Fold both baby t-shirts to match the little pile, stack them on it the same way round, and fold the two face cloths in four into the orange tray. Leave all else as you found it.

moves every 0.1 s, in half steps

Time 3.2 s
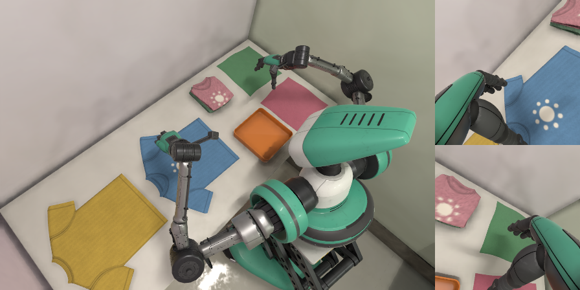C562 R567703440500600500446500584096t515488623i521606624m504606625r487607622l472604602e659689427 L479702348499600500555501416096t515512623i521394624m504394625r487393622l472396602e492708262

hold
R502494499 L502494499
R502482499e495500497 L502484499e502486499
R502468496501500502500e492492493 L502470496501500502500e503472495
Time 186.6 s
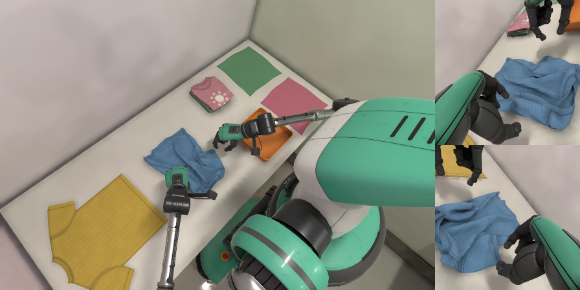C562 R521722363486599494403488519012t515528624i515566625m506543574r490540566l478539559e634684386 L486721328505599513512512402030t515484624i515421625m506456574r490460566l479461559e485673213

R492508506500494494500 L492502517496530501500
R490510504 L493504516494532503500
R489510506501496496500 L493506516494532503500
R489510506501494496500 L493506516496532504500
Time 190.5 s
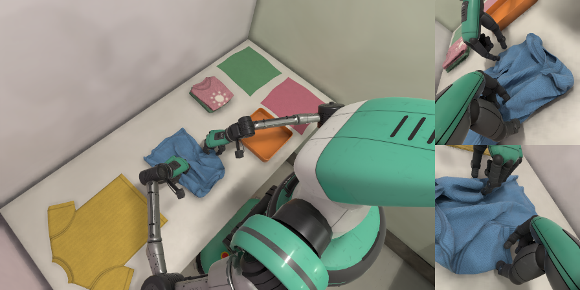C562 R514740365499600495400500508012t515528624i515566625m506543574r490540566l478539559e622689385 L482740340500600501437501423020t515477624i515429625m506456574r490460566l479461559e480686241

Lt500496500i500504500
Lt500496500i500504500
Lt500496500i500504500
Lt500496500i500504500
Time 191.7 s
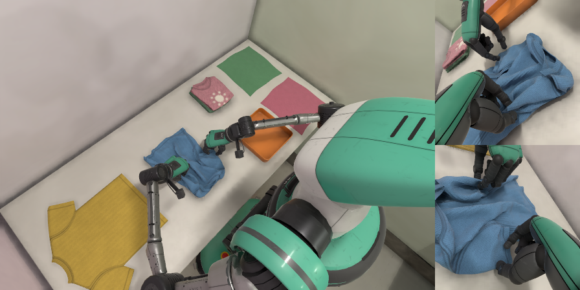C562 R514740365499600495400500508012t515528624i515566625m506543574r490540566l478539559e622689385 L482740340500600501437501423000t515463625i516444626m506456574r490460566l479461559e480686241

Lt500495500i500505500
Lt500495500i501506499
Lt500493499i501507498
Lt500492499i501507498
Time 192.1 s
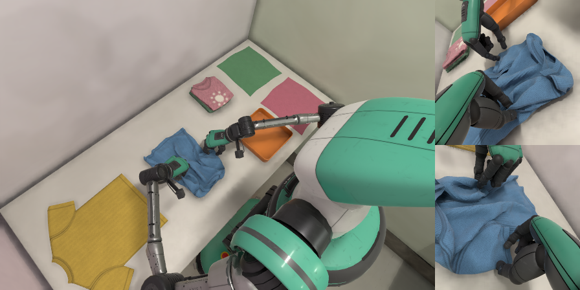C562 R514740365499600495400500508012t515528624i515566625m506543574r490540566l478539559e622689385 L482740340500600501437501423000t515461626i517446626m506456574r490460566l479461559e480686241

Lt501493498
Lt501486495i502515495m500500498r500499498l500500499
Lt502479491i504523491m500500497r500500497l500500497
Lt503476490i505524490m500500497l501500497
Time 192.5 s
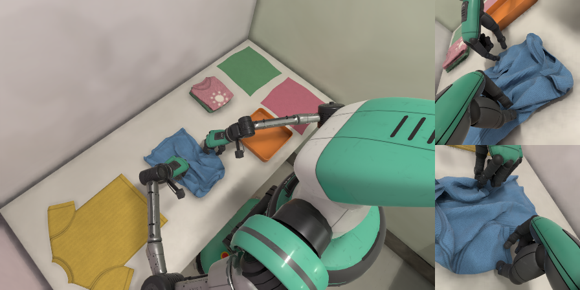C562 R514740365499600495400500508012t515528624i515566625m506543574r490540566l478539559e622689385 L482740340500600501437501423000t515462626i516447626m506456573r490459564l479461558e480686241

Lm500500497r500500497
Lm500500497r500500497l501499498
Lm500500497l500500498
Lm500500497r500500497l500500498
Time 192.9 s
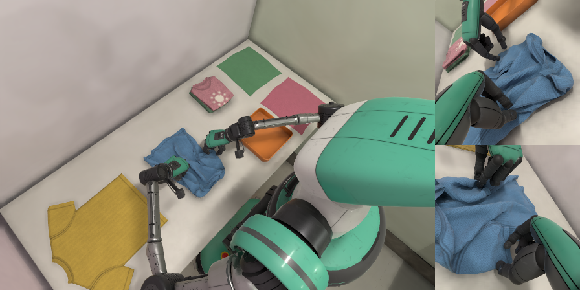C562 R514740365499600495400500508012t515528624i515566625m506543574r490540566l478539559e622689385 L482740340500600501437501423000t515462626i516448626m506456568r491460561l479460555e480686241

Lm500500497l500500498
Lm500500497r500499497l500499498
Lm500500497l500499498
Lm500500497l500499498
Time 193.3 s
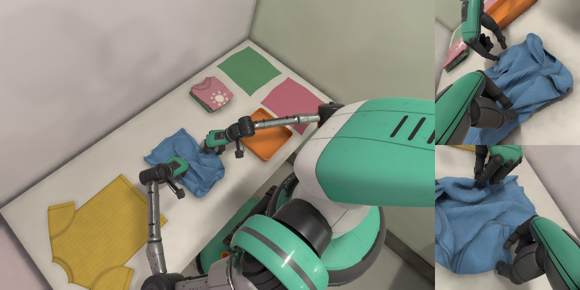C562 R514740365499600495400500508012t515528624i515566625m506543574r490540566l478539559e622689385 L482740340500600501437501423000t515462626i516448626m506456565r491459558l479459552e480686241

Lm500499498r499499499
Lm500499498r499499499l500499499
hold
Lr500499499
hold
Lr500499499
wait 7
R501502499
R501504499
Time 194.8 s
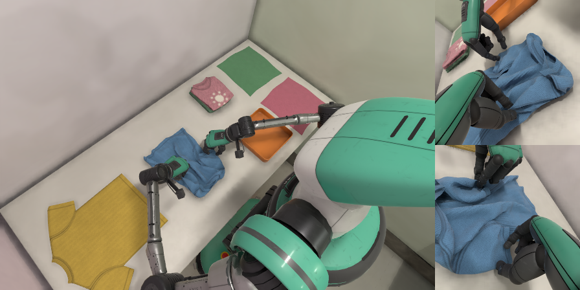C562 R514740365499600495400500508012t515528624i515566625m506543574r490540566l478539559e622689385 L482740340500600501437501423000t515462626i516448626m506455562r490457556l478458551e480686241

R500506500
R500506500
R500506500
R501506499
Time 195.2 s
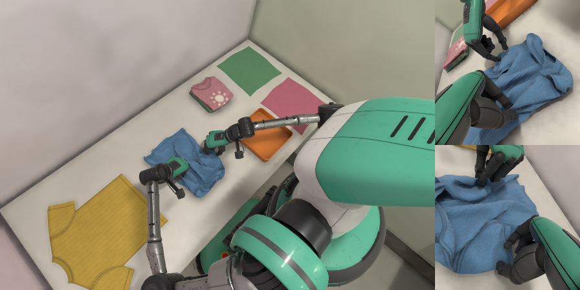C562 R514742365499600495400500508012t515528624i515566625m506543574r490540566l478539559e622690385 L482740340500600501437501423000t515462626i516448626m506455562r490457556l478458551e480686241

R501506499
R501506499
R500506500t500505499i500496499m500500499r500501499l501500499
R500506500t501510498i501491498m500500497r500500497l501500497
